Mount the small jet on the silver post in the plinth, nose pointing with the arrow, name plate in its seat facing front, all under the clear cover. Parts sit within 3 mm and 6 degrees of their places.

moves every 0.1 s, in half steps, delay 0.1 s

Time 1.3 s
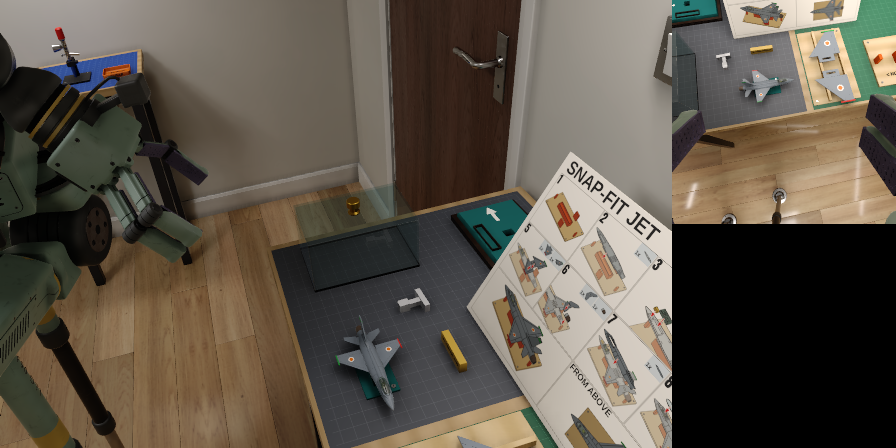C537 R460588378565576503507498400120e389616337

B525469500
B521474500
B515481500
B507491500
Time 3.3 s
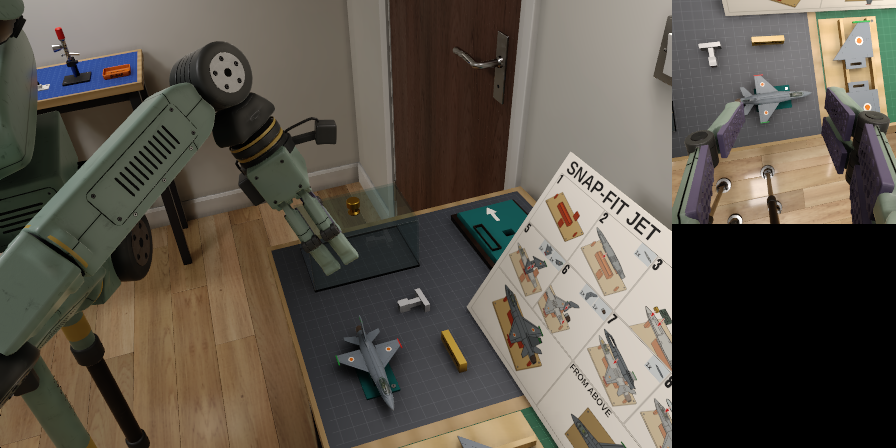C537 R493617398544590492513485402066e414592333

R556570570496496527500e629488540
R557570568496496531500e641508548
R557572566497496536500e635514556
R559572563498496539500e623512568
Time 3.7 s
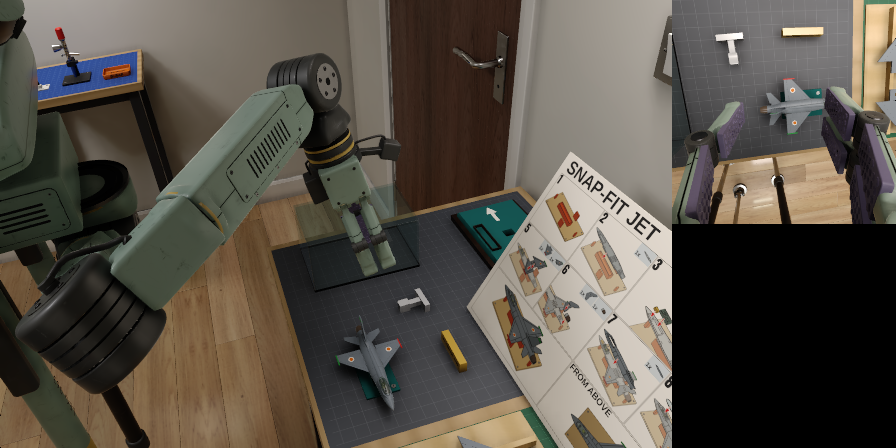C537 R505632413523597490519485403066e442589341

R560570561498496543500e620522578
R562572557498496547500e614524588
R561574553499496555500e609536597
R556572546501496555500e601552600
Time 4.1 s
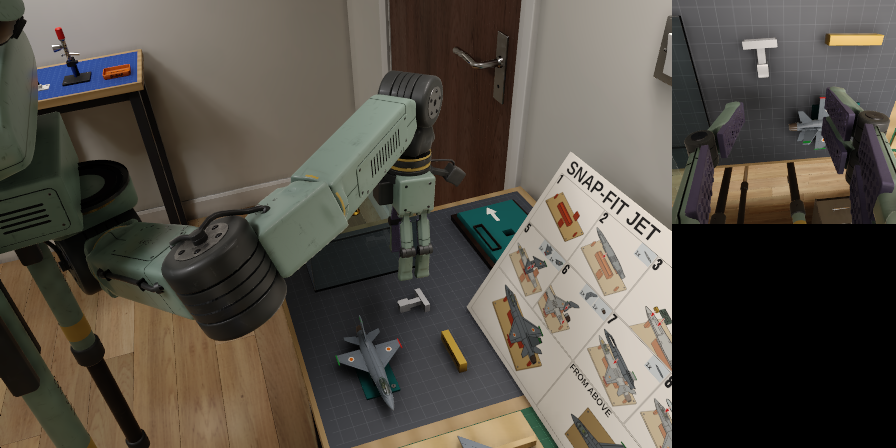C537 R518648425489599488526491404066e468593358

R538562533499496546500e573544585
R519548520499496530500e541520559
R507524508500498513500e519504531
R503506503501498503500
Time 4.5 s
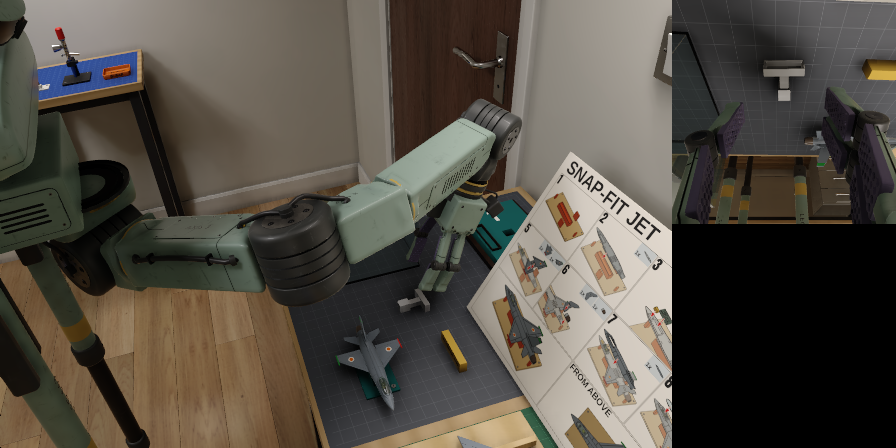C537 R525660431459591487529500404066e484601375

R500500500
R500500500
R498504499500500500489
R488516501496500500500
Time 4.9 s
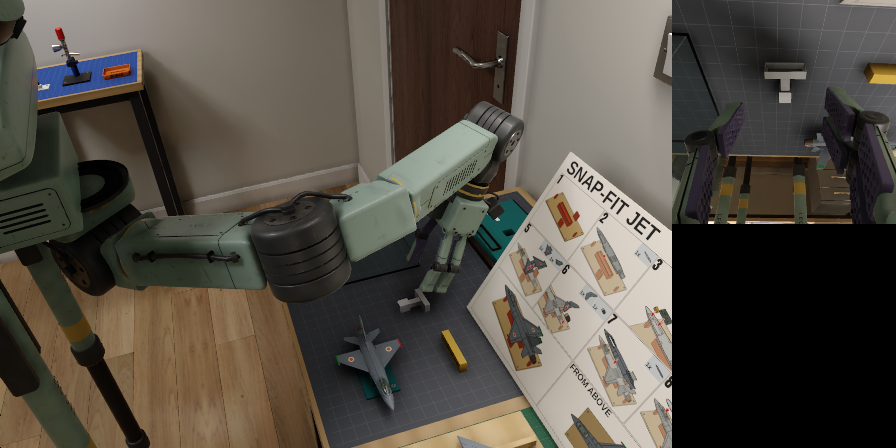C537 R525660431460591487530500405066e485601376

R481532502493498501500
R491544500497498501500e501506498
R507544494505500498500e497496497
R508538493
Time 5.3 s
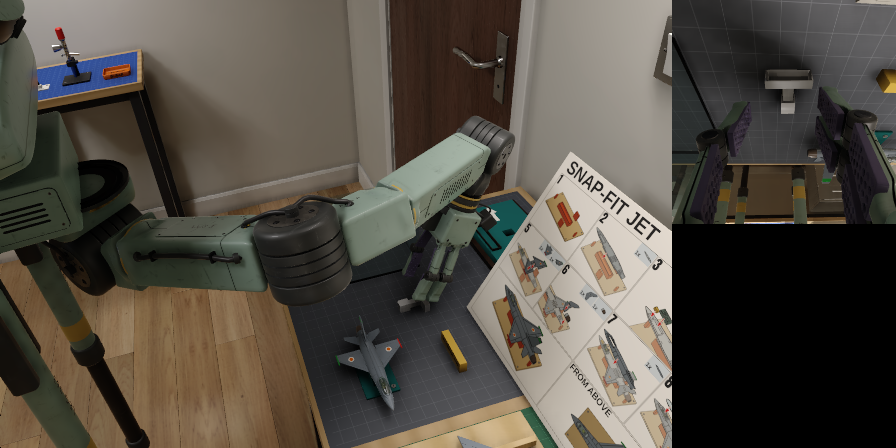C537 R523667431459590485531498405055e485602376

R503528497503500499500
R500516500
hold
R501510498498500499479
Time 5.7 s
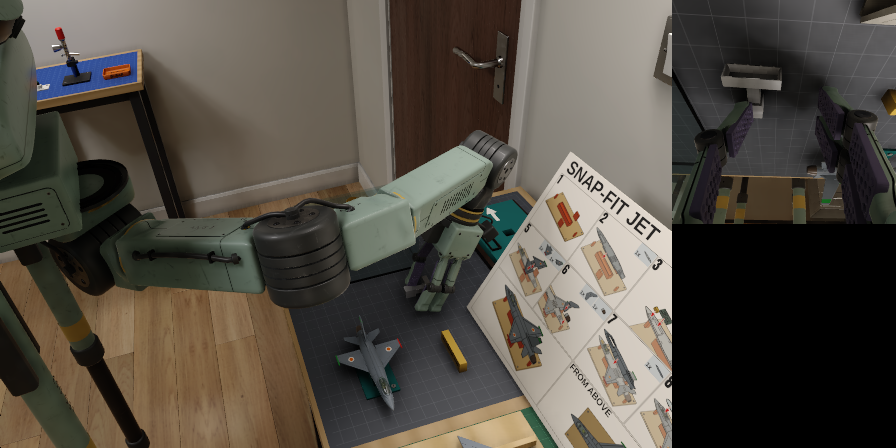C537 R524671431460591488531501405055e485603376

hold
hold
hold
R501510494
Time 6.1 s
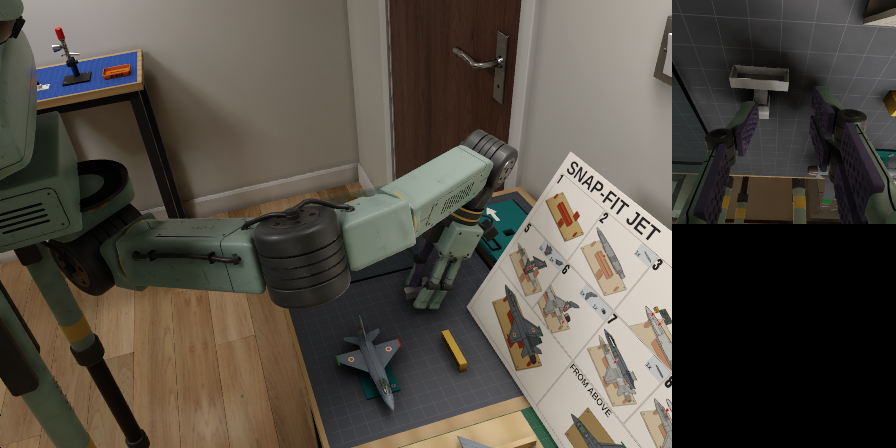C537 R524671431459591488531501405041e485603376

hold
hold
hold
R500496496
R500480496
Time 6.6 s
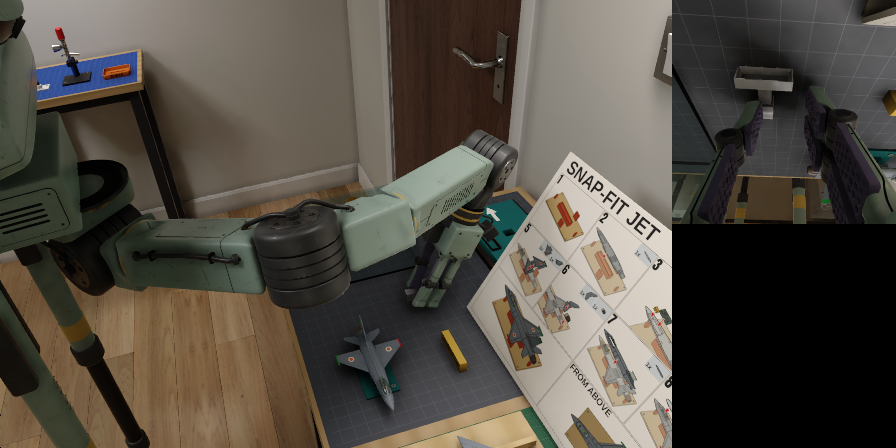C537 R524671431459591488531501405036e485603376

R501466503499502497500
R504462511501504494531
R515468525502504486500
R524474533503506484500
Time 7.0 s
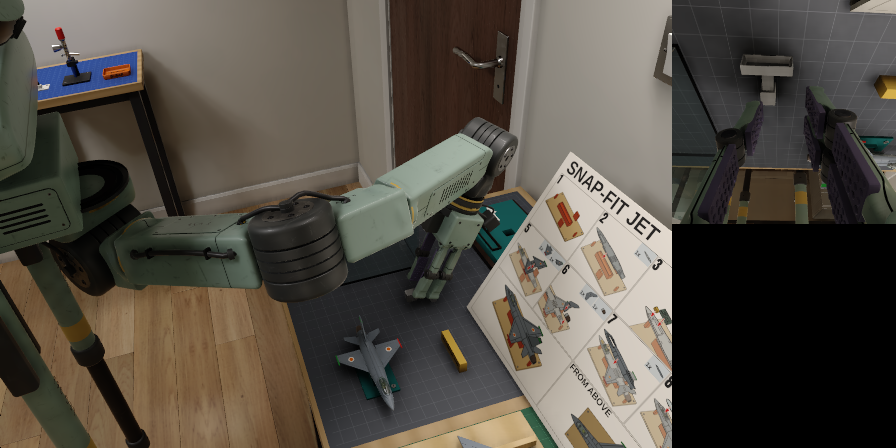C537 R525665431461591488529500404036e484600375

R521484525502506490500
R514494509499506497500
R507500499497504501500
hold
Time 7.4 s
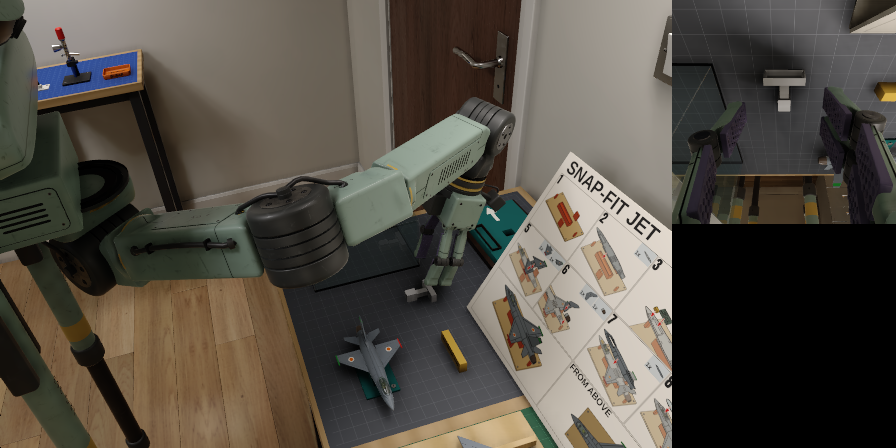C537 R529661436468594490525499403066e484597378

R500500500
hold
R500502500500500500489
R496518500502500501500
R491534500504498502500
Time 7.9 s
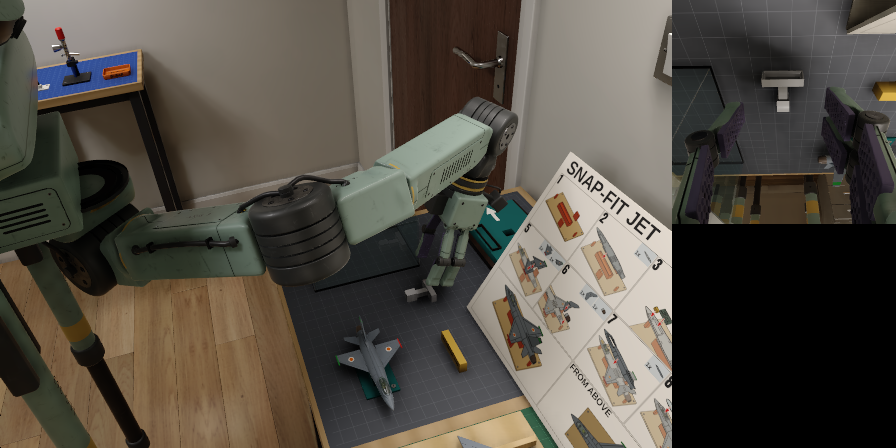C537 R529661436467594490525498403065e485598379

R492540498
R495538497
R498532499
R500524500
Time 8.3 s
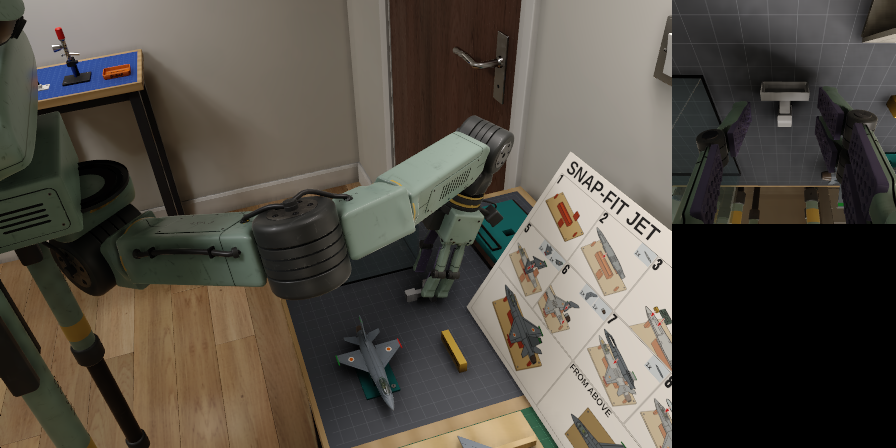C537 R527669435467594491526500403055e485601377

R499512502
hold
R500500500
R501500498501500498480
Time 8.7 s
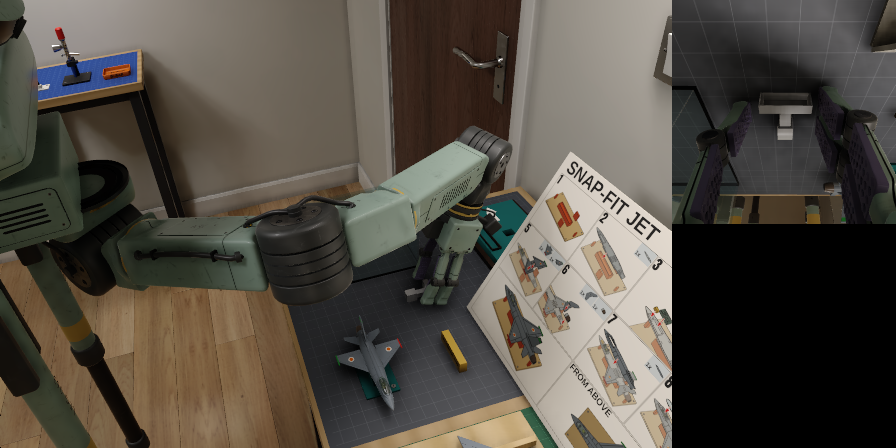C537 R527672436467594491526500403055e486603377

hold
hold
hold
hold
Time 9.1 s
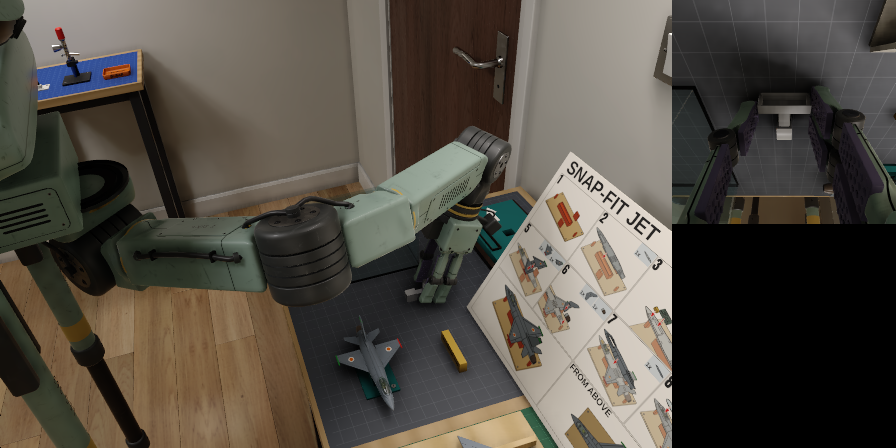C537 R527672435467594491526500403042e485603376

hold
R500500500500500500492
hold
hold
